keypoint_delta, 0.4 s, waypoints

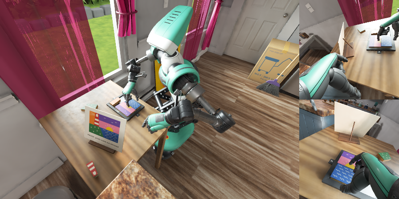R -92 689 667, 24 94 -26, -65 -4 -76, 47, tips 15 4 125, 15 89 126, 7 44 74, -10 40 66, -21 39 59. L 44 579 399, 0 98 20, 100 0 -2, 70, tips 15 11 123, 15 -104 124, 6 -43 75, -10 -40 67, -22 -39 60. Base. Camera 1532, 2 70 71, 100 -3 0

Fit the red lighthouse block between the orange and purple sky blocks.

R471459492482507523491508516t500500500i500501500m500499499r500500500l500500499 L481486495489503459522504488t500488503i500512503m500500498r500499497l500500498 B500500500
